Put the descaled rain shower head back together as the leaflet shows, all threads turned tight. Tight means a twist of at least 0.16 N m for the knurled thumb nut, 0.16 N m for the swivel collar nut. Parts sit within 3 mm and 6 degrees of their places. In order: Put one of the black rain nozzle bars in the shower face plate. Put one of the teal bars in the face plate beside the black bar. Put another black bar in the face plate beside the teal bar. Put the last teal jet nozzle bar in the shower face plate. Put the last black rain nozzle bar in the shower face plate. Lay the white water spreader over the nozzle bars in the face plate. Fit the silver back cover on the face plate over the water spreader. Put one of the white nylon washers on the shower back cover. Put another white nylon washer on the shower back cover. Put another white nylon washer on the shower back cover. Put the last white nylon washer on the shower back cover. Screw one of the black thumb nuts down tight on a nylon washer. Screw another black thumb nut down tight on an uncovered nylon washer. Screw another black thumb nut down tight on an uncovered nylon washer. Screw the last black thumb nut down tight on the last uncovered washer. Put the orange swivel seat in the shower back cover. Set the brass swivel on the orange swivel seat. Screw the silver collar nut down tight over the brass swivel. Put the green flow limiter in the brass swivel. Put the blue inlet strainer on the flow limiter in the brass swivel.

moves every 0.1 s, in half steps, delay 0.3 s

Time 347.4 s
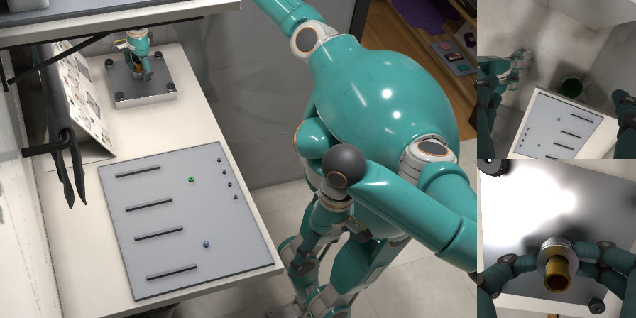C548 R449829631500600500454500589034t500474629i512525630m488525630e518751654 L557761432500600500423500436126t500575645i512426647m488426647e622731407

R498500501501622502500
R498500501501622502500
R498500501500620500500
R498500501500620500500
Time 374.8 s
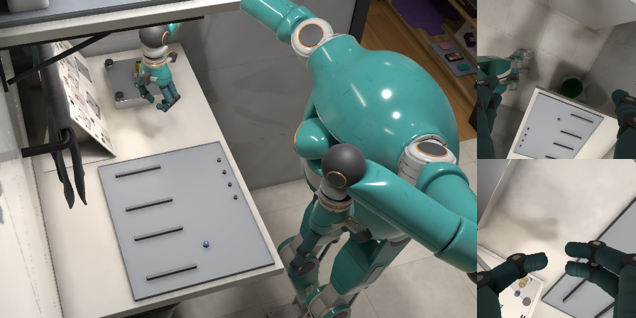C548 R467814578500600501585500448017t500482630i512517631m488516631e507752644 L557761432500600500423500436126t500575645i512426647m488426647e621731407

R540512391e453526415
R541514388
R541516388
R541514388
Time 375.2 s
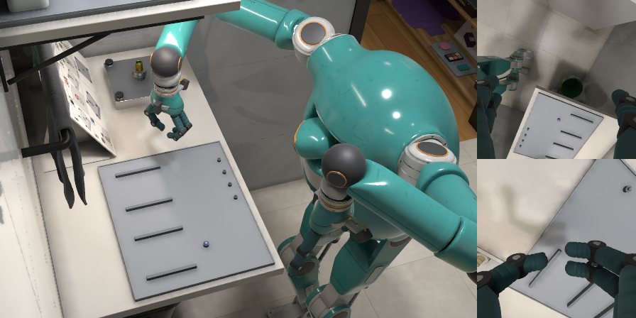C548 R476816554500600500585500448017t500482630i512517631m488516631e496759629 L557761432500600500423500436126t500575645i512426647m488426647e621731407

R541516390
R541518390
R539520389
R540522391
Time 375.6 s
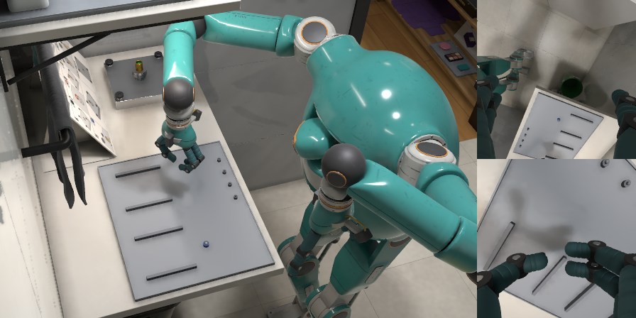C548 R486819527500600500585500448017t500482630i512517631m488516631e486766602 L557761432500600500423500436126t500575645i512426647m488426647e621731407

R540524391
R540526393
R538530398
R531532418
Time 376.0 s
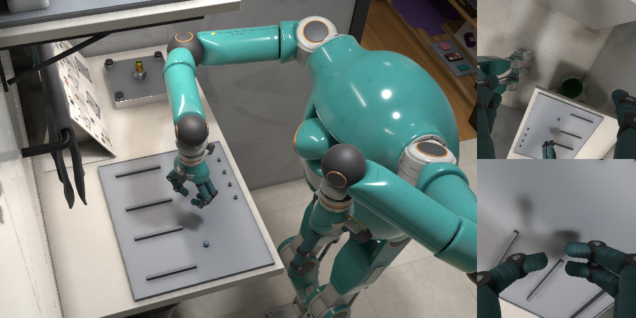C548 R494823506500600500585500448017t500482630i512517631m488516631e485769583 L557761432500600500423500436126t500575645i512426647m488426647e621731407

R520530445
R509520473
hold
hold
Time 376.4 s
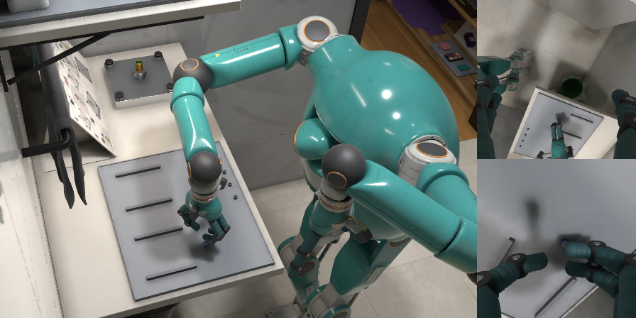C548 R501830487501600501585500448017t500482630i512517631m488516631e490773562 L557761432500600500423500436126t500575645i512426647m488426647e621731407

hold
R503514501
R503528503
R504534505
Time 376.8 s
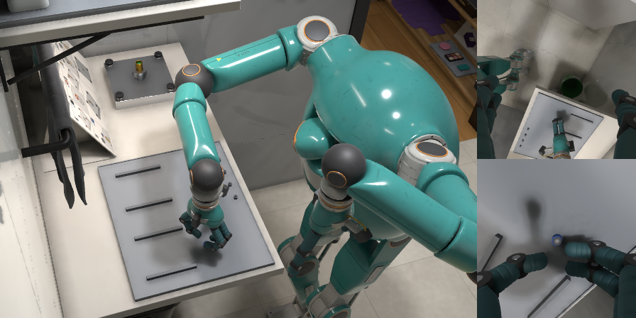C548 R502832485500600500585500448017t500482630i512517631m488516631e492774559 L557761432500600500423500436126t500575645i512426647m488426647e621731407

R501528502
R500516500
R500506500
hold
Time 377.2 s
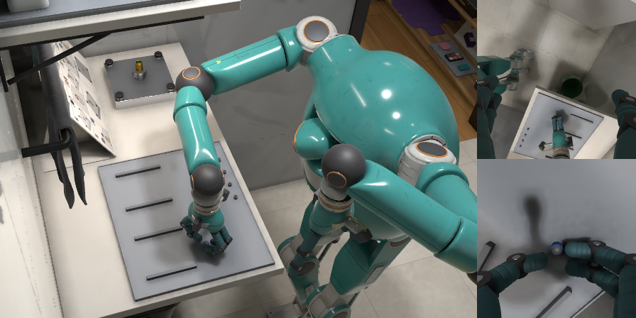C548 R502837485500600500585500448017t500482630i512517631m488516631e492777559 L557761432500600500423500436126t500575645i512426647m488426647e621731407

hold
Rt500506499i500494499m500495500
hold
Rt500505500i500495500m500495500
Rt500503500i500495500m500495500
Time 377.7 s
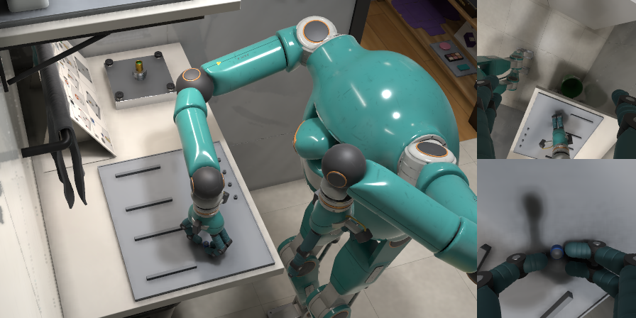C548 R502838485500600500585500448017t500482630i512517631m488516631e492778559 L557761432500600500423500436126t500575645i512426647m488426647e621731407

Rt500498500i500501500m500495500
Ri500500499m500495500
Rm500495500
Rt500502499i500497499m500500499
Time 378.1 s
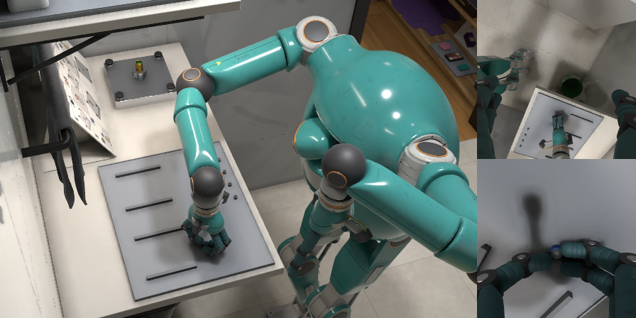C548 R502838485500600500585500448007t500487630i512512631m488510631e492778559 L557761432500600500423500436126t500575645i512426647m488426647e621731407

Rt500504499m500500499
Rt500506500i500495500m500498500
Rt500501499i500499499m500499500
Rt500501499i500497498m500498500
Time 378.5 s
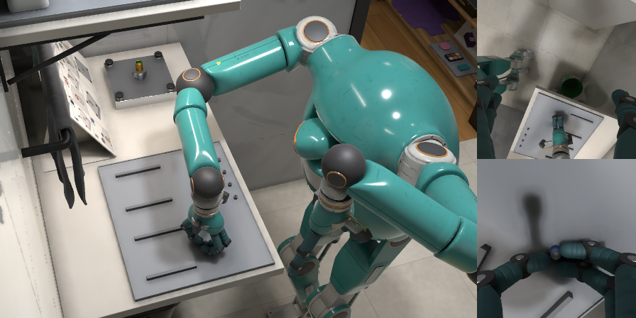C548 R502838485500600500585500448006t500486629i512511630m488506630e492778559 L557761432500600500423500436126t500575645i512426647m488426647e621731407

Rm500499499
Rt500502499i500496498m500498499
hold
hold
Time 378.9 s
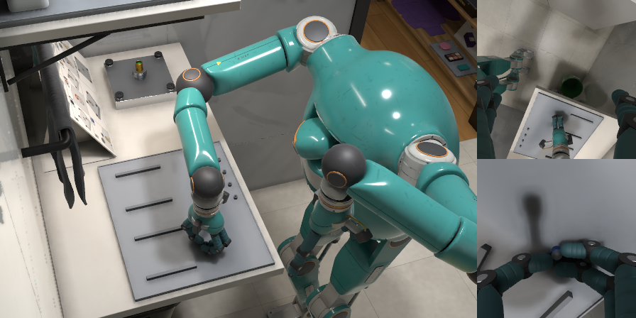C548 R502838485500600500585500448004t500487629i512512631m488505630e492778559 L557761432500600500423500436126t500575645i512426647m488426647e621731407

hold
R500498500t500502500
R500488500
R498474505
R488462530t500502499i500498499
R477456558
R469460580
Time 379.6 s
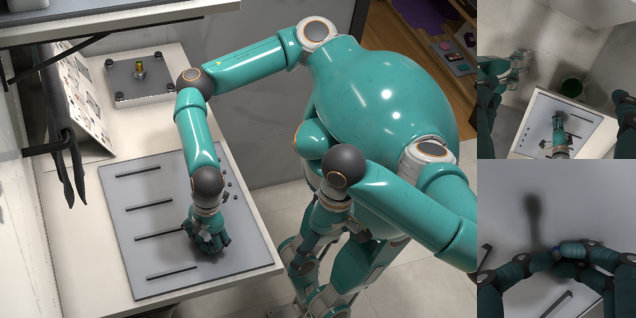C548 R502837485500600500585500448002t500488629i512511630m488503629e492777559 L557761432500600500423500436126t500575645i512426647m488426647e621731407

R478478560
Rt500501500i500499500m500499500
R500500500
hold
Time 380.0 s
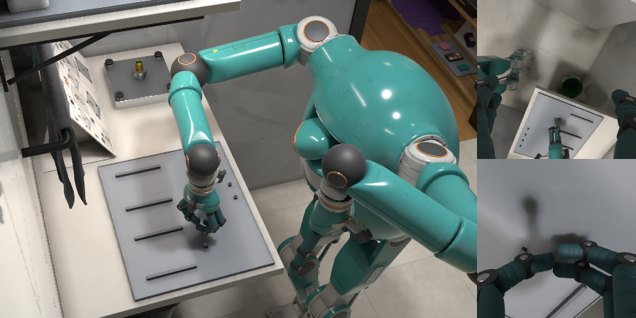C548 R498829496500600500585500448000t500490628i512509629m488503629e488773570 L557761432500600500423500436126t500575645i512426647m488426647e621731407

Rt500501500i500499500
hold
R505492490t500499500i500501500m500501500
R510482475t500496501i500505501m500507501
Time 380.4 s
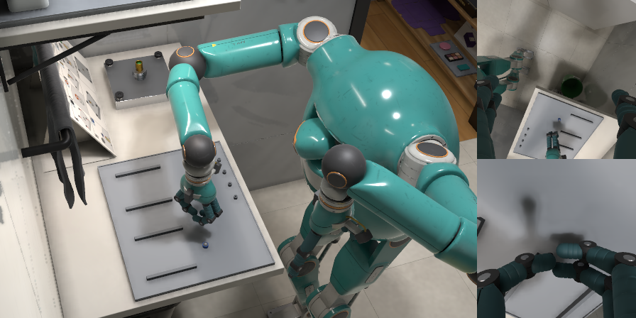C548 R497828499500600500585500448000t500491628i512508629m488503629e487773573 L557761432500600500423500436126t500575645i512426647m488426647e621731407

R517488455t500492501i500508501m500512501
R524506435t500493501i500508501m500512501
R522524440
R515530460t500498500
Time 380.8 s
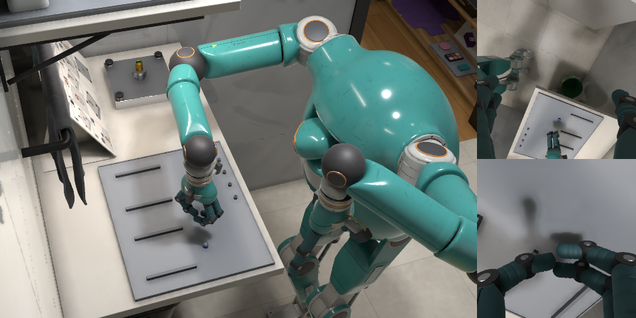C548 R498826497500600500585500448000t500490629i512509630m488504630e488772571 L557761432500600500423500436126t500575645i512426647m488426647e621731407

R508524482
hold
hold
R500500500
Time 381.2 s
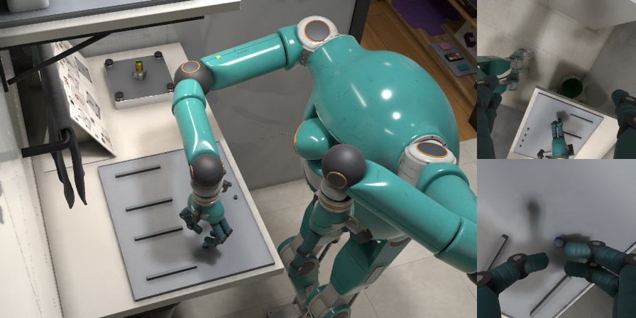C548 R502830485500600500585500448016t500483629i512516631m488516631e491773559 L557761432500600500423500436126t500575645i512426647m488426647e621731407

hold
R497512499
R497526499
R498532501
R500530500
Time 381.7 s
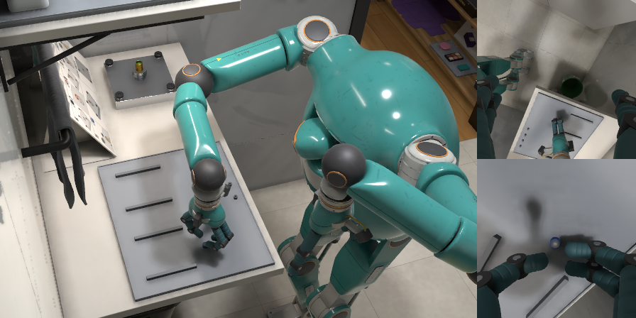C548 R503831485500600500585500448017t500483629i512517631m488516631e492774559 L557761432500600500423500436126t500575645i512426647m488426647e621731407

R500520500
R500508500501500502500
hold
R500500500
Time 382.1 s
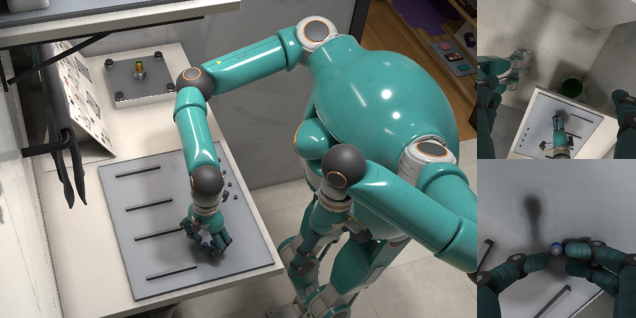C548 R502838484500600500585500448017t500483629i512517631m488516631e492778559 L557761432500600500423500436126t500575645i512426647m488426647e621731407

Rt500503500i500498500m500498500
Rt500506500i500495500m500495500
R499500498i500495500
Rt500504500i500495500m500495500
Rt500501500i500498500m500495500
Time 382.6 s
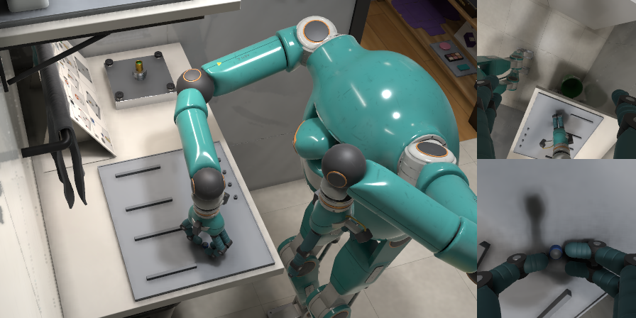C548 R502838484500600500585501448016t500483629i512517631m488516631e493778558 L557761432500600500423500436126t500575645i512426647m488426647e621731407

Rt500498500i500500499m500495500
Ri500500499m500495500
Rt500501499i500498499m500500499
Rt500503498i500497499m500500499
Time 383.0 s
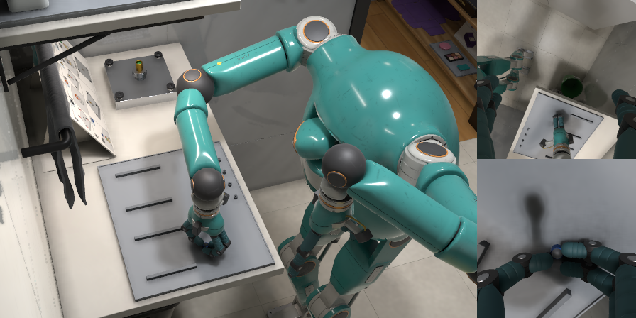C548 R502838484500600500585500448006t500488630i512513631m488509631e493777558 L557761432500600500423500436126t500575645i512426647m488426647e621731407

Rt500501500i500499500m500499500
Rm500499500
Rt500502499i500498499m500498500
hold
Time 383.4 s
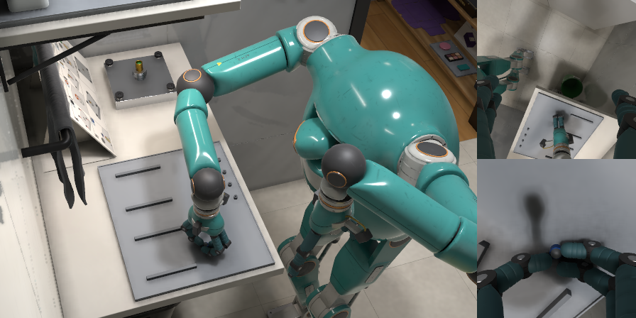C548 R502838484500600500585500448006t500487629i512512631m488507630e493778558 L557761432500600500423500436126t500575645i512426647m488426647e621731407

Rt500503499i500497499
hold
hold
hold
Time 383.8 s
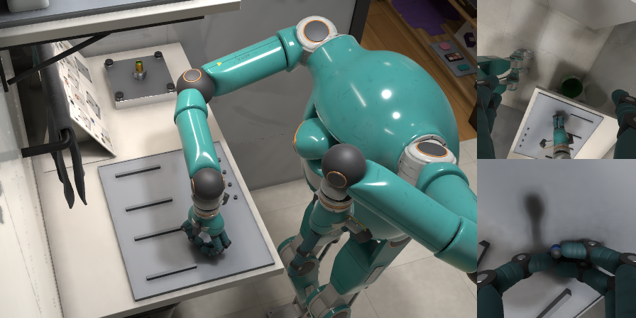C548 R502838484500600500585500448005t500487629i512512631m488505630e493778558 L557761432500600500423500436126t500575645i512426647m488426647e621731407

hold
R500492500
R500478500
R491464521
R481458550
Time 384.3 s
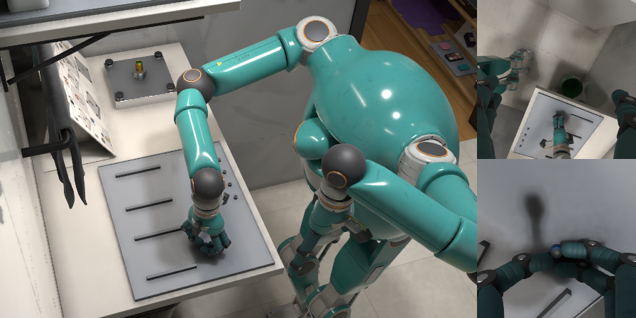C548 R502838484500600500585500448004t500488630i512513631m488505630e493777558 L557761432500600500423500436126t500575645i512426647m488426647e621731407

R471458580
R464462597
R460468607
R460472607
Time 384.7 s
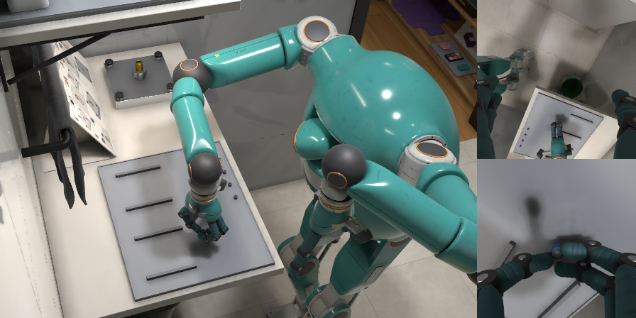C548 R498829494499600500585501448004t500488630i512513631m488505630e488773568 L557761432500600500423500436126t500575645i512426647m488426647e621731407

R460476607501500497500
R459476610
R459478610
R459478610
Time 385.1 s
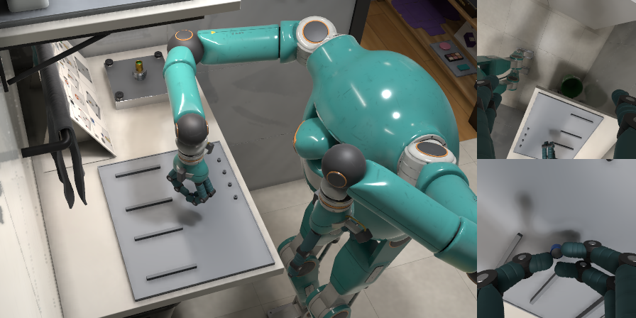C548 R491823514499600500585500448004t500488630i512513631m488505630e485770586 L557761432500600500423500436126t500575645i512426647m488426647e621731407

R458480608
R459482610
R459482612i500496498m500499500
R459482610
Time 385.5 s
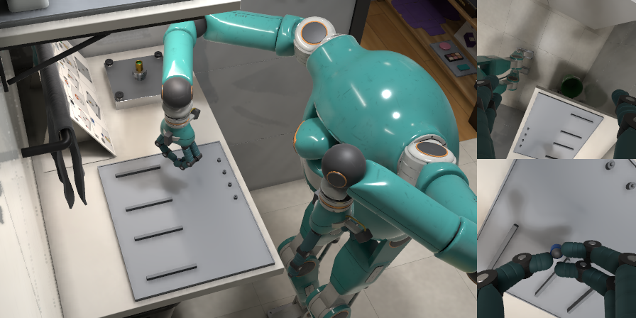C548 R481818541500600500585500448004t500488630i512513631m488505630e489764615 L557761432500600500423500436126t500575645i512426647m488426647e621731407

R457484611
R457486611
R459488610
R459488612
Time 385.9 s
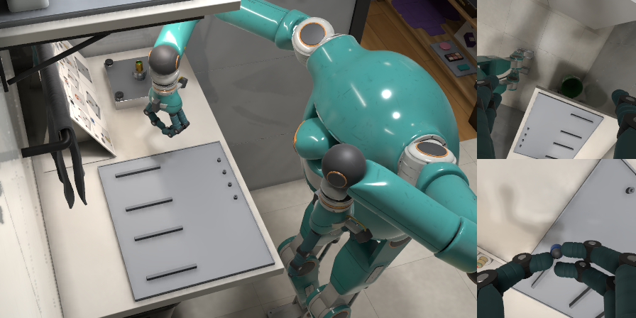C548 R472814565500600500585500448004t500488630i512513631m488504630e499758635 L557761432500600500423500436126t500575645i512426647m488426647e621731407

R457490613
R457492611
R457494611
R459496610
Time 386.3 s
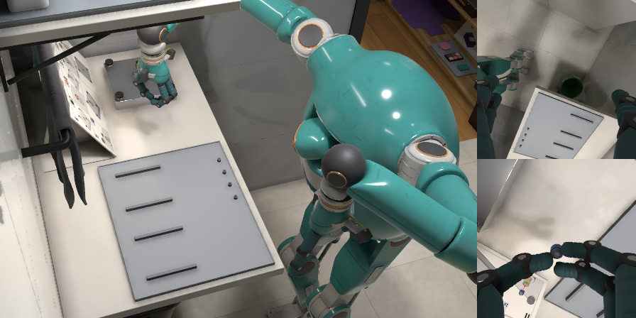C548 R464812586500600500585500448004t500488630i512513631m488504630e507753644 L557761432500600500423500436126t500575645i512426647m488426647e621731407

R459500612
R460506609
R466514590
R474520566
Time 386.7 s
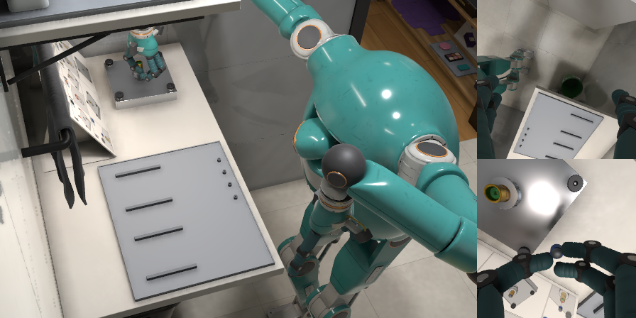C548 R455811610500600500585500448004t500488630i512513631m488504630e516748651 L557761432500600500423500436126t500575645i512426647m488426647e621731407

R486518535
R497508514
hold
hold
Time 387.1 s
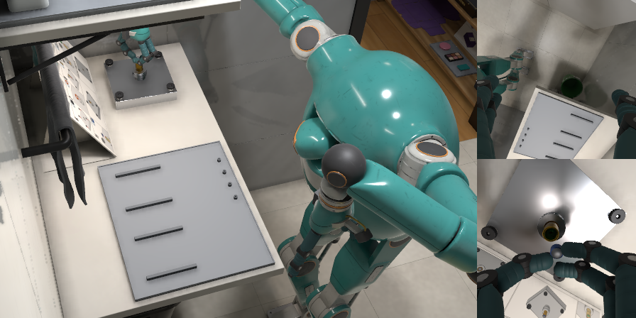C548 R448814627500600500585500448004t500488630i512513631m488504630e518747653 L557761432500600500423500436126t500575645i512426647m488426647e621731407

hold
hold
Ri500495497
R499500498
hold
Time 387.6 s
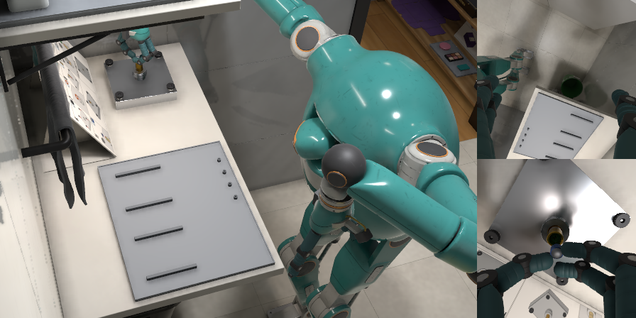C548 R448815628500600500585500448004t500488630i512513631m488504630e518748653 L557761432500600500423500436126t500575645i512426647m488426647e621731407

R499500498
hold
hold
R500502500
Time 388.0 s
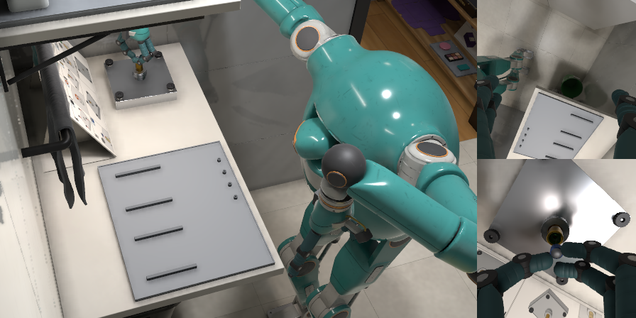C548 R448815628500600500585500448004t500488630i512513631m488504630e518748653 L557761432500600500423500436126t500575645i512426647m488426647e621731407

R501504502
R502508506
R502508506
R502508506
R502508506
R502510506
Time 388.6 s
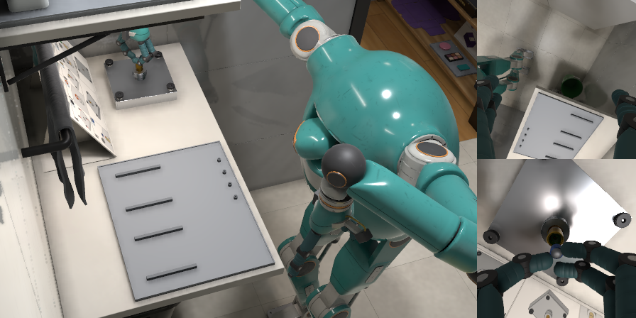C548 R448816628500600500585500448004t500488630i512513631m488504630e518748653 L557761432500600500423500436126t500575645i512426647m488426647e621731407

R501510504
R500510500
R500510500
R500510500
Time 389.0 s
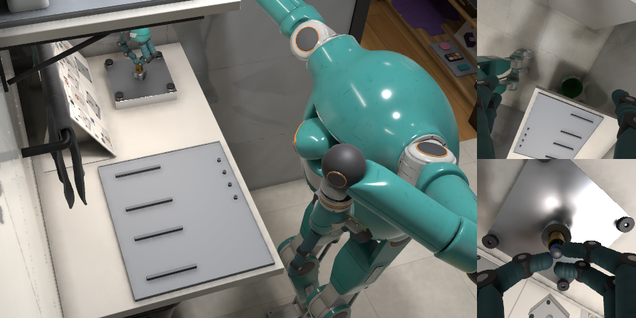C548 R448818629500600500585500448004t500488630i512513631m488504630e519748653 L557761432500600500423500436126t500575645i512426647m488426647e621731407

hold
hold
R500500500
hold
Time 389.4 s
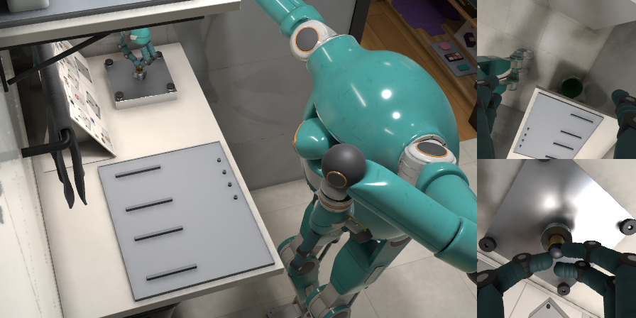C548 R448819629500600500585500448004t500488630i512513631m488504630e518748653 L557761432500600500423500436126t500575645i512426647m488426647e621731407

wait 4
Rt500501500i500498499
Rt500500499i500499500
Rt500498500i500502500m500502500
R500498500t500497500i500503500m500503500
R500486500t500494500i500506500m500509500
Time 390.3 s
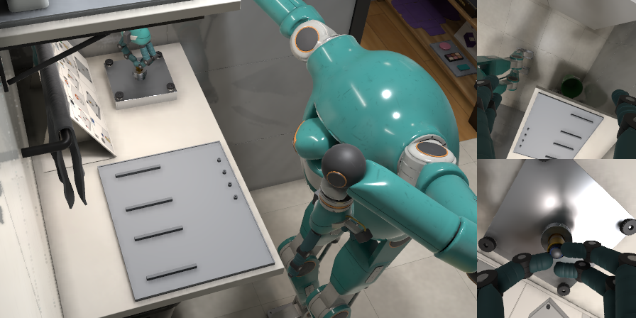C548 R448819629500600500585500448004t500487630i512513631m488504630e518748653 L557761432500600500423500436126t500575645i512426647m488426647e621731407

R502470499t500487501i500513500m500518501
R507452497t500484500i500517501m500520501
R517438494499500498500i500512500m500517501
R530426489i500506499m500510500
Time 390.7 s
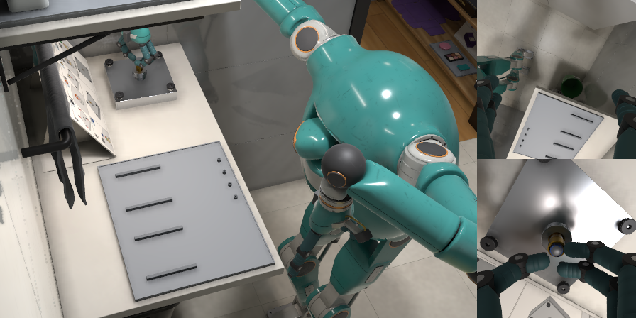C548 R448816630500600500585500448018t500481630i512519631m488513630e519747653 L557761432500600500423500436126t500575645i512426647m488426647e621731407

R540422487
R540444487
R534476489
R521496492m500501500
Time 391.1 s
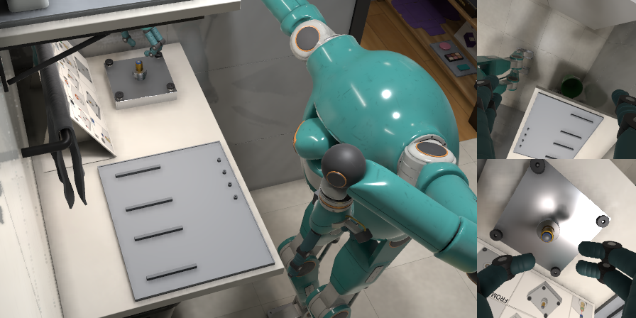C548 R453803628500600500585500448044t500469630i512530631m488529631e522743654 L557761432500600500423500436126t500575645i512426647m488426647e621731407

hold
hold
hold
hold
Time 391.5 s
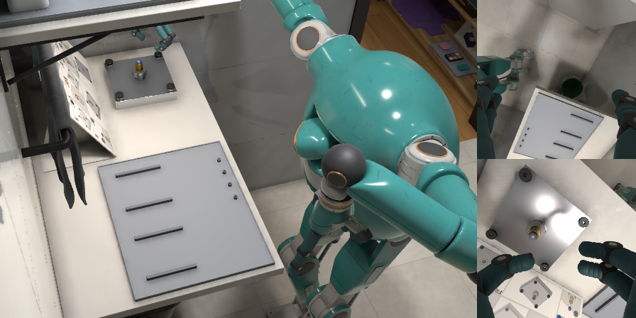C548 R459798626500600500586500448045t500468630i512531630m488530631e527738656 L557761432500600500423500436126t500575645i512426647m488426647e621731407

hold
hold
hold
hold
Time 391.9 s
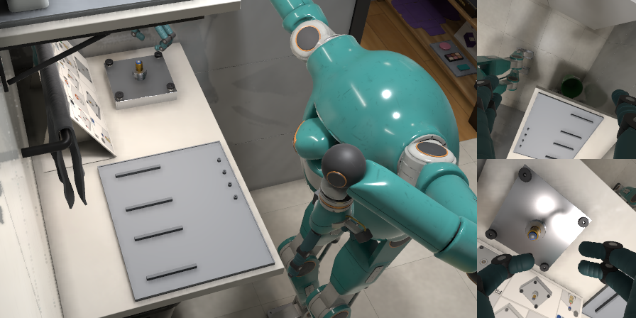C548 R459798626500600500585500448045t500468630i512531630m488530631e527738656 L557761432500600500423500436126t500575645i512426647m488426647e621731407

hold
hold
hold
hold
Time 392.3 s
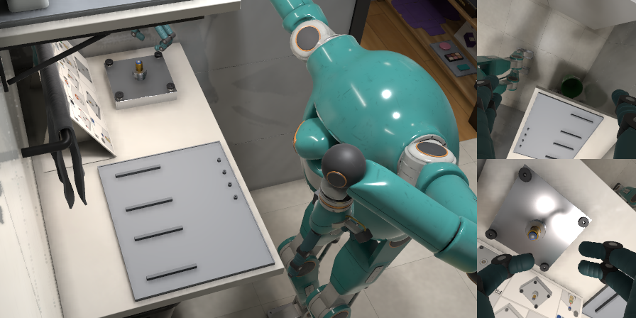C548 R459798626500600500585500448045t500468630i512531630m488530631e527738656 L557761432500600500423500436126t500575645i512426647m488426647e621731407

done
